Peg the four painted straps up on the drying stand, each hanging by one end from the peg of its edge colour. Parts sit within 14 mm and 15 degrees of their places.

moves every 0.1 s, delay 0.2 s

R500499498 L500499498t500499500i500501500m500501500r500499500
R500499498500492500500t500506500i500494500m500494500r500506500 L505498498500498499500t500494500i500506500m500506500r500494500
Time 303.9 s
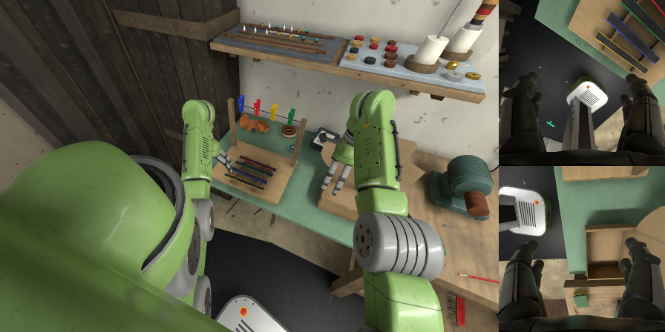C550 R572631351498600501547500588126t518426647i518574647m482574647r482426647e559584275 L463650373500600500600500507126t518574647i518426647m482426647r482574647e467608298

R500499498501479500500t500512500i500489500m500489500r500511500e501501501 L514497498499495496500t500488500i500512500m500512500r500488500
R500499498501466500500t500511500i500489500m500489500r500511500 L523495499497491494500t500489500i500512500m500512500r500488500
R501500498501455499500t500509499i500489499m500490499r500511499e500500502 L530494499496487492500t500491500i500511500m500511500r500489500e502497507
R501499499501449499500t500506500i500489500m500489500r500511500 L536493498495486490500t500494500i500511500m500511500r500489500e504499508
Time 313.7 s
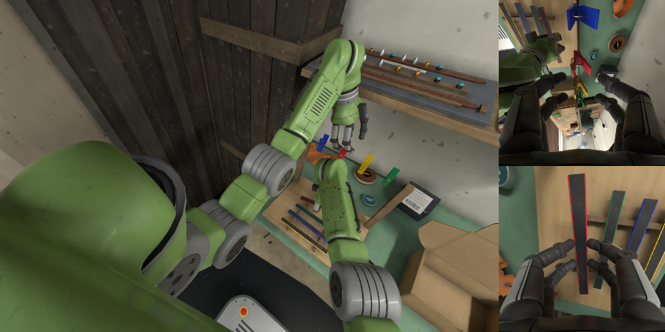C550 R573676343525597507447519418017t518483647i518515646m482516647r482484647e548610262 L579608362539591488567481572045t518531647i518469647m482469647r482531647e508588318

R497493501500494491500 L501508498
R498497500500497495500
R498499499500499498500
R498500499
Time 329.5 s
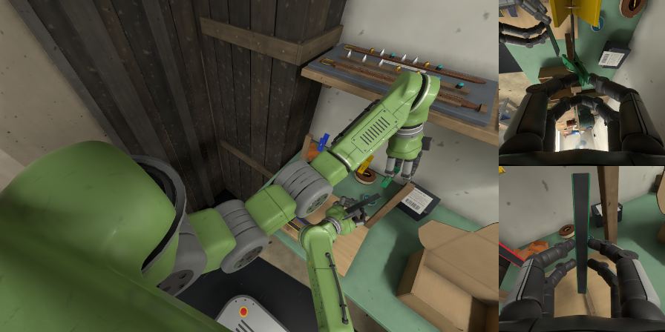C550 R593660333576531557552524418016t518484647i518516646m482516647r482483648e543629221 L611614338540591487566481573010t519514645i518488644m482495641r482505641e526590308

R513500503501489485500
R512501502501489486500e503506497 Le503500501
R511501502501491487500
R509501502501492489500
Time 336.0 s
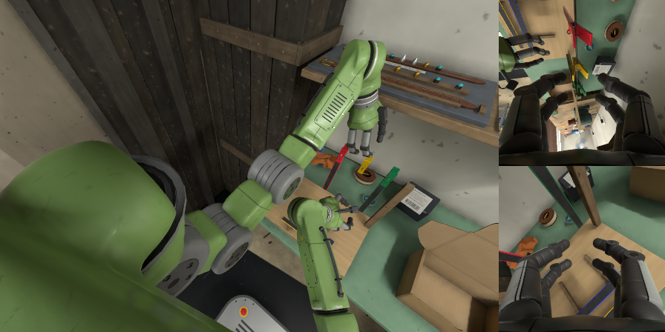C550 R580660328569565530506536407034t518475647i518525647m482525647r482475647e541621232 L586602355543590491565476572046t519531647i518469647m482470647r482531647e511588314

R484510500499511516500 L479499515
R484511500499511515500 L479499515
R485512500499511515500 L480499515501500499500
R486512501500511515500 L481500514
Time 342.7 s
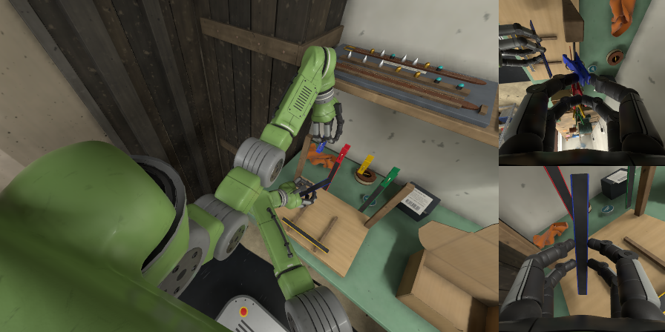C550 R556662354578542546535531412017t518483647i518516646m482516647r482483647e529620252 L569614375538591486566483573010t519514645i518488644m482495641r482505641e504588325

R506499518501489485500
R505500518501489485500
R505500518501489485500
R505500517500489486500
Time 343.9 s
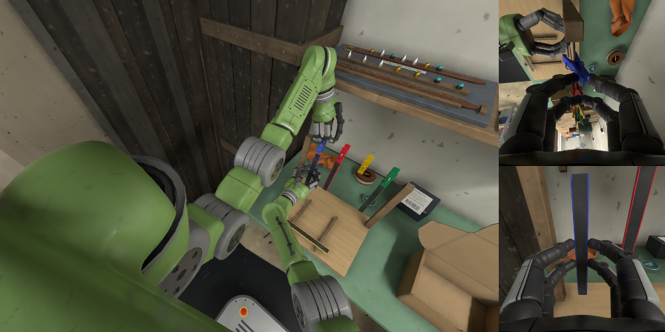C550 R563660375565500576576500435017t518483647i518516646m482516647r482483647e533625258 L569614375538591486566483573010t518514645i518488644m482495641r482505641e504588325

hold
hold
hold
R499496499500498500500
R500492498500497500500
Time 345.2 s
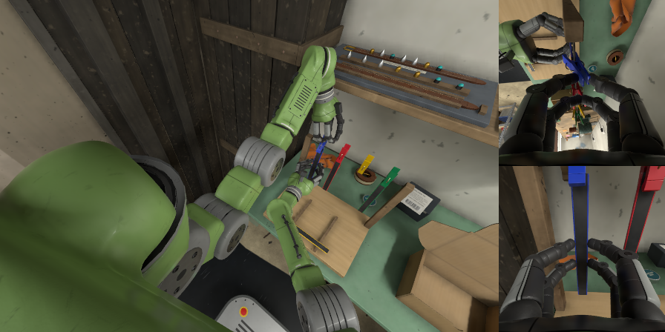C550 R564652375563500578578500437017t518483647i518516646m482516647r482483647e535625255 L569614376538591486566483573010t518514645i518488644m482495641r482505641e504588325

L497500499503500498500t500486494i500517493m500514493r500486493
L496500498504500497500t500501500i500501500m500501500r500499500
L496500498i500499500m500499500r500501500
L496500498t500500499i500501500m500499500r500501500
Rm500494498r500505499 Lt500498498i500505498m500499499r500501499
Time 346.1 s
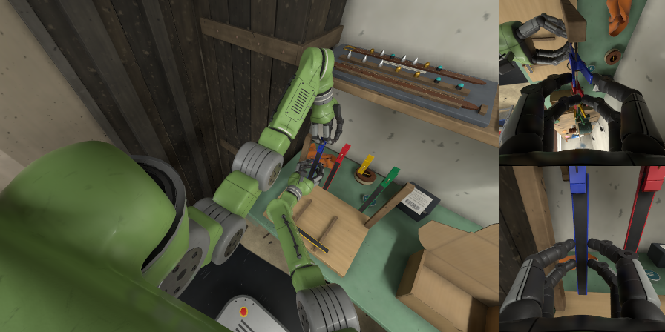C550 R564652375563500578578500437017t518483647i518516646m482516647r482483647e535625255 L569614375540591489566480572024t519520646i518479645m482492642r482508642e503590323

Rt500501500i500499500m500499500r500501500 L497499499t500509501i500490502m500486503r500514503
R497500499t500499500i500501500m500501500r500499500 L496498499m500488501r500512501
R496500497500500501500t500498500i500501500m500501500r500499500 L496496500i500494500m500491501r500509501
R495499495500502503500t500498500i500502500m500502500r500498500 L495495500
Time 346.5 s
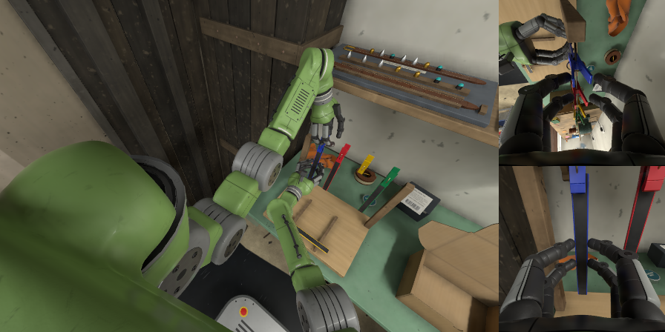C550 R564652375563500578578500437017t518483647i518516647m482516647r482483647e535625254 L569614375540591489566479572035t519526646i518475646m482478646r482522646e502590323

R492498490500505506500t500497500i500503500m500503500r500497500 L495494499
R488499485500507509500t500495500i500506500m500507500r500494500 L495492498
R486499480499509512500t500494500i500506500m500507500r500494500 L496490497
R484499477499510514500t500496500i500505500 L497488496501500499500
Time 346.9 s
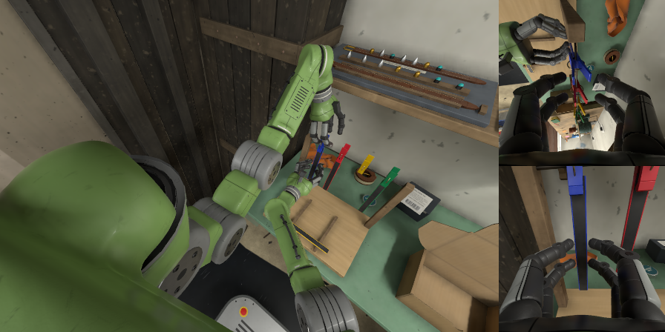C550 R563652373565504576576503435022t518481647i518518647m482518647r482481647e534625253 L568612375540591489566479572046t519531647i518469646m482470647r482530647e502589323

R486500478499511515500 L500487492
R489501480499511515500 L504488489
R493501483499511515500m500500499r500500499 L507490488
R496502485499511516500 L509492486501500499500
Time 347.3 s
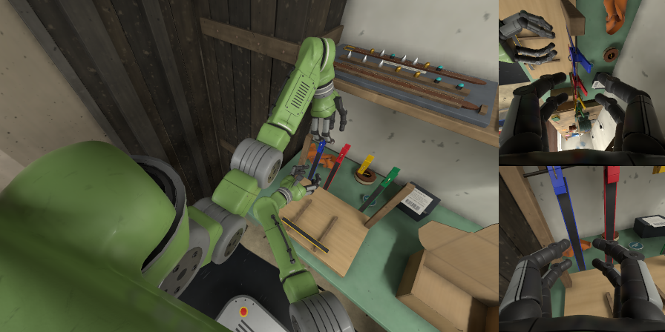C550 R557653364573518566564517425033t518475647i518524647m482525647r482475647e531623250 L568607374541591490566478572046t519531647i518469646m482470647r482530647e502587323

R497504486498511516500 L511493485
R497504485498511515500 L512494484501501499500
R497504484499511515500 L512496484
R497506483499511515500 L513497483501500499500
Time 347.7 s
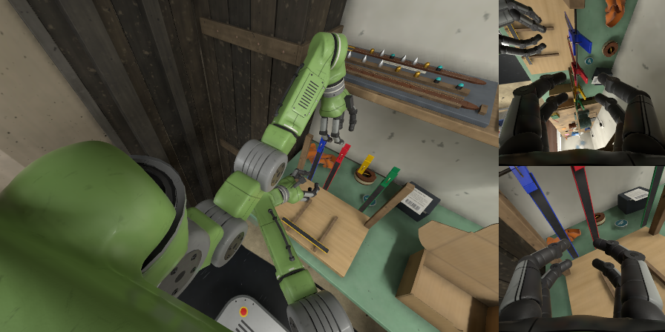C550 R555654357576537554545529416034t518475647i518525647m482525646r482475646e530620250 L573603368542590491566477572046t519531647i518469646m482470647r482530647e505586320

R498506483498511515500 L513498484
R498507483498511515500 L513498484500500499500
R497508482499511515500 L513499485500500499500
R497509482499511515500 L512500485501500499500
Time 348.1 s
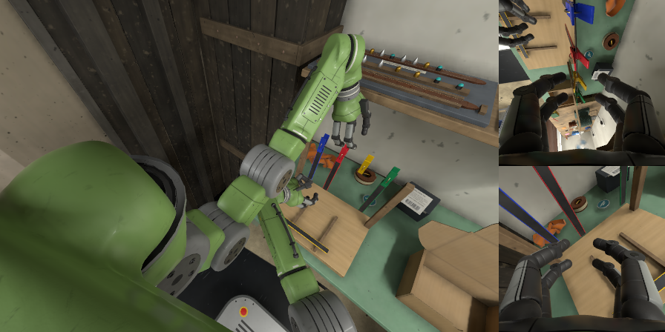C550 R555657349573555541524535409034t518475647i518525647m482525646r482475646e530617250 L579602361543590492566475571046t519531647i518469646m482470647r482530647e508587317

R497509482499511515500 L511500486
R498511481498511515500 L510501487501500499500
R498511482498511515500 L509501488
R498511482499511515500 L507502490500500499500
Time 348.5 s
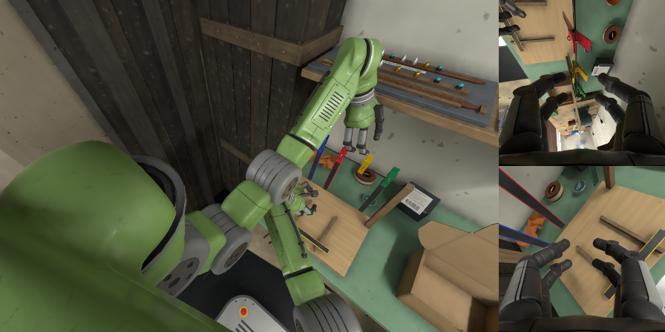C550 R554662341564571529500537407034t518475647i518525647m482525646r482475646e532617248 L586602355544590493565474571046t519531647i518469646m482470647r482530647e511589314

R498512483499511515500 L505503492
R498513483498511515500 L503503494
R498513484498511515500 L501502496
R499514485499511515500
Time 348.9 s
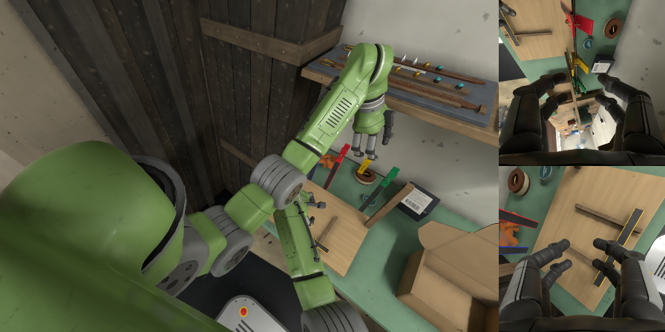C550 R553667333550585518477533408034t518475647i518525647m482525646r482475646e535617246 L590603351545589493565473571046t519531647i518469646m482470647r482530647e513590312

R499514486499511515500
R499514487499510515500
R499515489499510515500
R499515490499510515500
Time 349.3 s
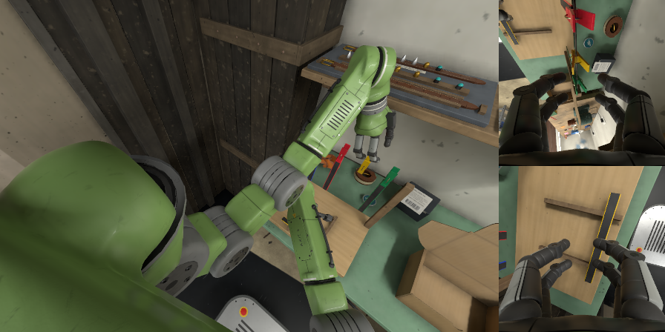C550 R552673326531595510456524414034t518475647i518525647m482525646r482475646e539619243 L591603350545589493565473571046t519531647i518469646m482470647r482530647e514591312

R499512491499509513500 L497500500
R499510493499508510500
R499508495499506507500
R499505497499503505500
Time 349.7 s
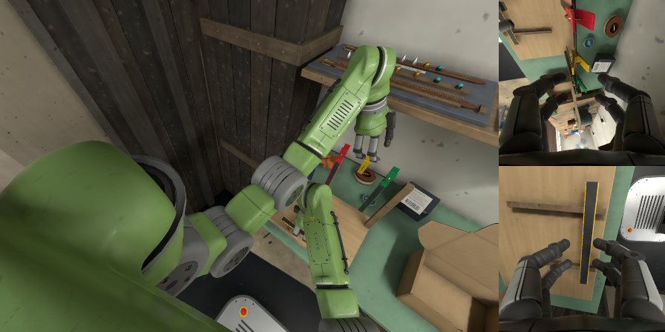C550 R551679322511599506440511421034t518475647i518525647m482525646r482475646e543622241 L591603350545589493565473571046t519531647i518469646m482470647r482530647e514591312

hold
hold
hold
R499507499t500506500i500495500m500496500r500505500
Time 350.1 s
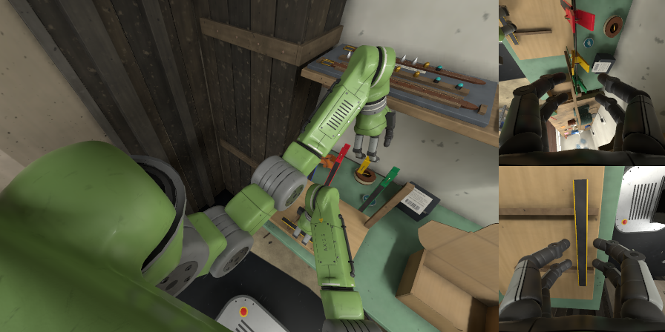C550 R551682321503600504434505425034t518475647i518525647m482525646r482475646e544623240 L591603350545589493565473571046t519531647i518469646m482470647r482530647e514591312

R499513499500501500500
R499513499t500506500i500495500m500496500
R499510500t500506500i500495500m500496500r500505500
R498506500t500506500i500495500m500496500r500505500
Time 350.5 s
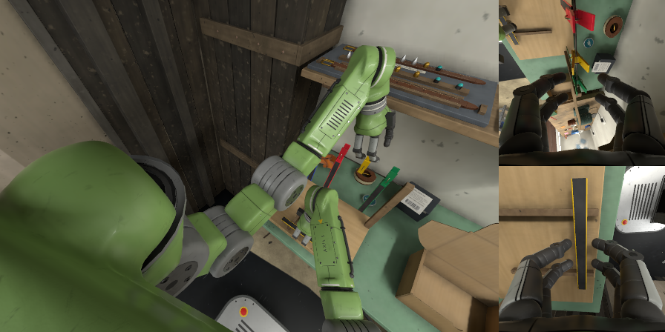C550 R551685320503600504434505425026t518479647i518522647m482522646r482478646e545624240 L591603350545589493565473571046t519531647i518469646m482470647r482530647e514591312

Rt500506500i500495500m500496500
Rt500501499i500499499m500496500r500505500
R499500499t500500499i500500499m500499500r500505500
Rt500505498i500494498m500497499r500503499
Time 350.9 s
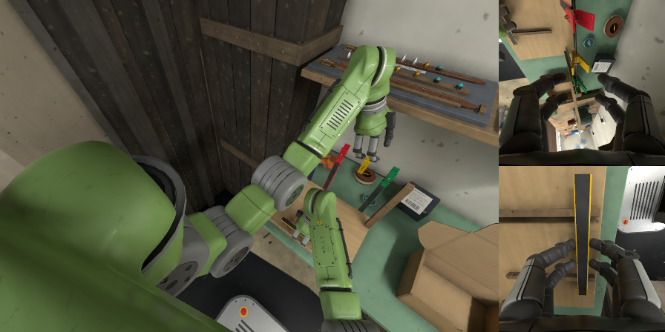C550 R551687320503600504434505425017t518485647i518518647m482518646r482483647e544625240 L591603350545589493565473571046t519531647i518469646m482470647r482530647e514591312

Rt500507498i500492498m500495498r500504498
R499494500
R499488500500500499500
R498486499500499497500t500505499
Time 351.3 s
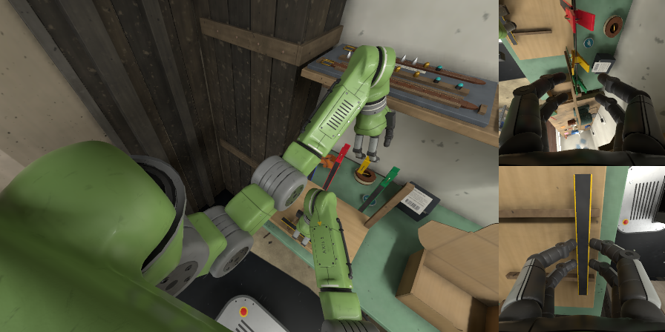C550 R551687320503600504434505425016t518486647i518518647m482518646r482485646e544625240 L591603350545589493565473571046t519531647i518469646m482470647r482530647e514591312

R498487498500497496500
R499491499
Re502499504 Le501493499
R499499500500500499500
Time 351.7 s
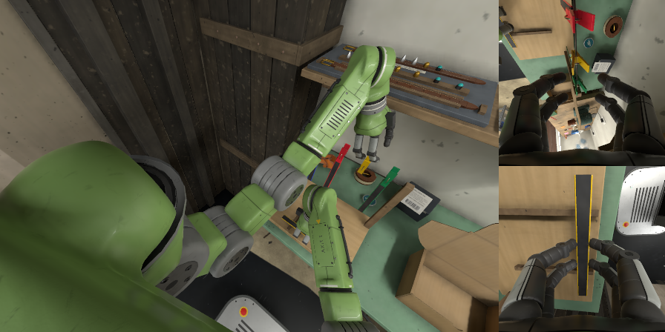C550 R552681320507600504436508424016t518486647i518518647m482517646r482484646e544623240 L591603350545589493565473571046t519531647i518469646m482470647r482530647e514591312

R499496499500497495500e502501503 L499504499e503494500
R499493498500493490500 L501508499499500501500
R498489498501491486500 L503511498498500501500
R499488497501490485500 L504514497498500501500
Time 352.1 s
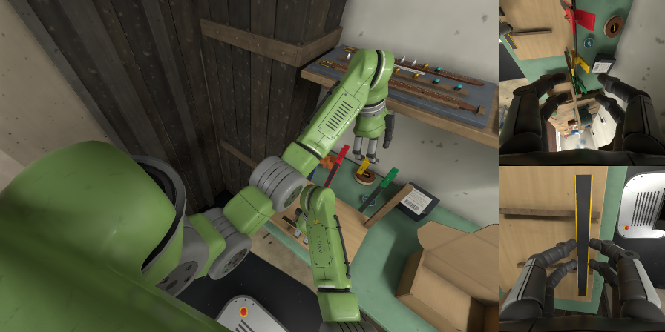C550 R552681320512599505439511421016t518486647i518518647m482517646r482484646e543624240 L591605350544589493565473571046t519531647i518469646m482470647r482530647e513590311

R500488497501489484500 L504515497498500502500
R500489497501489484500 L505515497498500502500
R499491497500491487500 L504513498498500502500
R499494498500494491500 L502511499498500501500
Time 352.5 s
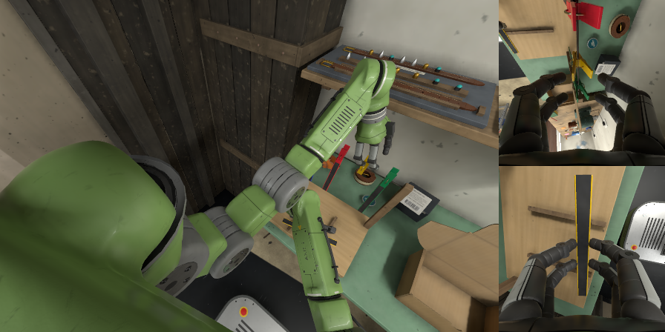C550 R553676319533594510456524413016t518486647i518518647m482517646r482484646e540623237 L594611349542590490566478572046t519531647i518469646m482470647r482530647e514591311

R498496500500497495500 L500506499
R498499500 L498502499500500500500
hold
Re502496500
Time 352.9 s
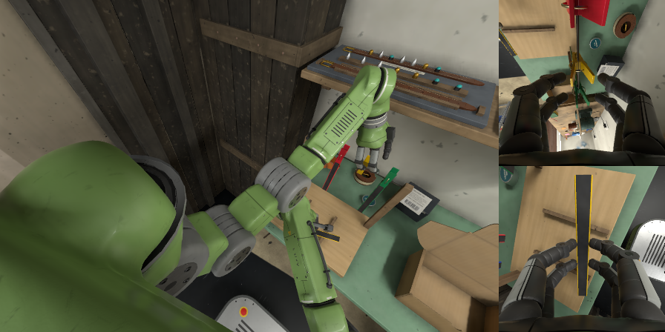C550 R553673319542590513466529410016t518486647i518518647m482517646r482484646e538623235 L596615349540591488566480572046t519531647i518469646m482470647r482530647e516592311

hold
hold
R499498499501497496500 L497500500t500498500i500502500m500502500r500498500
R499496499501494492500 Lt500492500i500507500m500508500r500492500
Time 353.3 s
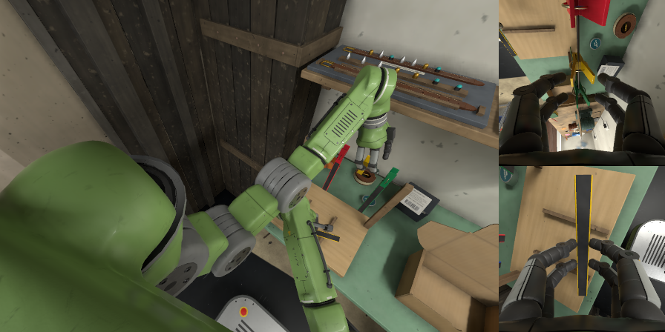C550 R553673319542590513466528410016t518486647i518518647m482517646r482484646e538622235 L596615349540591488566480572046t519531647i518469646m482470647r482530647e516592311

R500493499500492489500 Lt500488500i500511500m500512500r500488500
R501492499500491486500 Lt500488500i500511500m500512500r500488500
R503493501501490485500 Lt500491500i500511500m500513500r500487500
R505492504501490485500 L498500499499499500500t500494498i500506498m500507498r500493498
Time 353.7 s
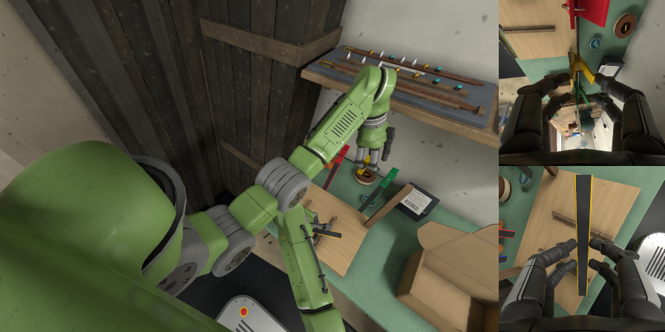C550 R554671319552584518479533408016t518486647i518518647m482517646r482484646e538623233 L596615349540591488566480572030t519523647i518476646m482478647r482522647e516592311

R508493506500490485500 Lt500483492i500523490m500520490r500480490
R510493508500490485500 L498500500t500472486i500537480m500530481r500470481
R512494510501490485500 L499500500t500469484i500540477m500530480r500470480
R512494511501489485500 L498499500t500468483i500534481m500527483r500473483
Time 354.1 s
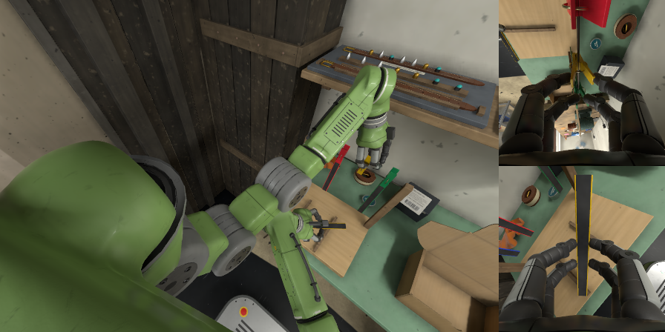C550 R558667321566570527500535406016t518486647i518518647m482517646r482484646e537624230 L596615349540591487566481573023t519520647i518481645m482494642r482506642e516592311

R513494512501489485500 L497498500i500529484
R515494513501490485500 L498499500
R516495514501490485500 L499499501t499472485
R517496515501490485500 Li500530483
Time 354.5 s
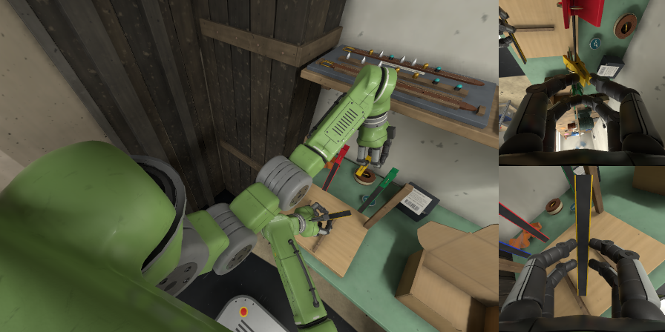C550 R564664327574555539523534409016t518486647i518518647m482517646r482484646e537626228 L597615350540591487566482573010t519515645i518489643m482495641r482505641e516591312

R518497516501490485500 L499500501
R518497517501489485500 L499500501
R517498517501489485500
R518499516501489485500
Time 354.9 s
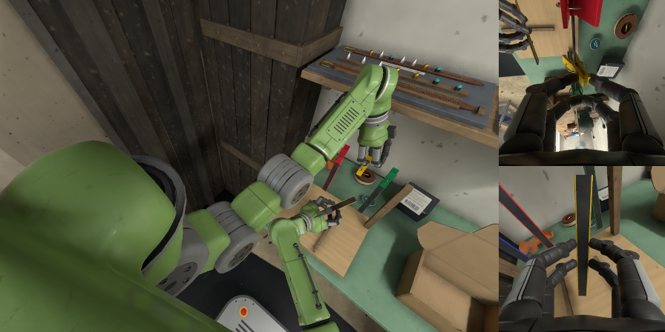C550 R573662334578537550543527414016t518486647i518518647m482517646r482484646e539629227 L597615350539591487566482573010t519514645i518488644m482495641r482505641e517590313

R518499515501490485500
R517500514501490485500
R516500513501489485500 L498500500
R515500512501489486500
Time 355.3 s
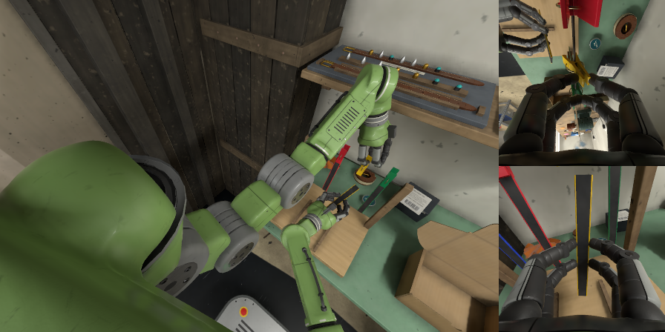C550 R581661342576519563561515422016t518486647i518518647m482517646r482484646e541632227 L597615351539591487566482573010t518514645i518488644m482495641r482505641e517590313

R513501511501491487500
R511501510501492489500
R509500509501494492500
R507500507501496495500
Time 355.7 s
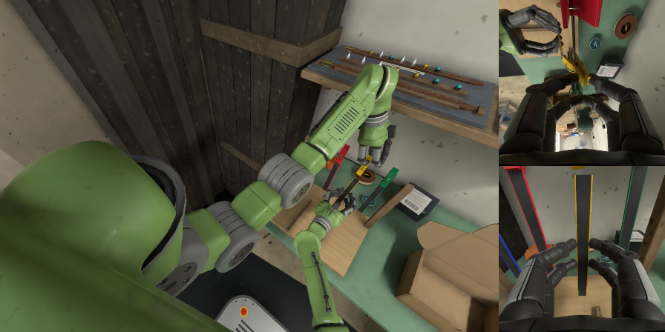C550 R588661347568504573573502432016t518486647i518518647m482517646r482484646e543635227 L597615351539591487566482573010t518514645i518488644m482495641r482505641e517590313

R504500505500498497500
R502499503
hold
hold
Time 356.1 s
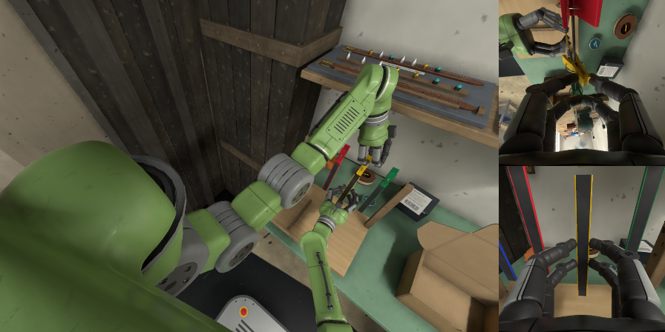C550 R591661350564499577577497436016t518486647i518518647m482517646r482484646e544637228 L597615351539591487566482573010t518514645i518488644m482495641r482505641e517590313

hold
hold
hold
R498499500
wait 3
R499497500501500499500e502507501
R500494500e502507501
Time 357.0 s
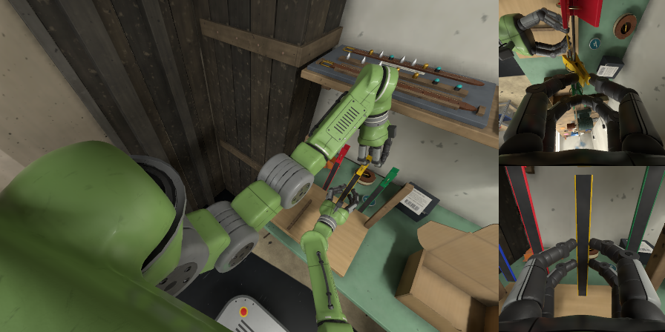C550 R591661350564499577577497436016t518486647i518518647m482517646r482484646e544637229 L597615351539591487566482573010t518514645i518488644m482495641r482505641e517590313

R500489500500500499500e502501501
R499485500
R499487500
R499489501
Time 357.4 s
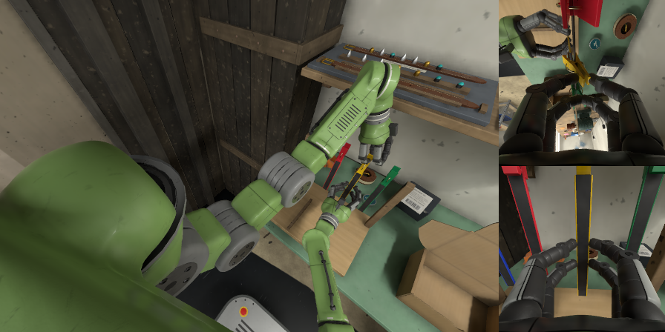C550 R592656351564498577577497436016t518486647i518518647m482517646r482484646e544637228 L597614351539591487566482573010t518514645i518488644m482495641r482505641e517589313

R499494501i500494498r500505498
hold
Lt500473484i500530484
hold
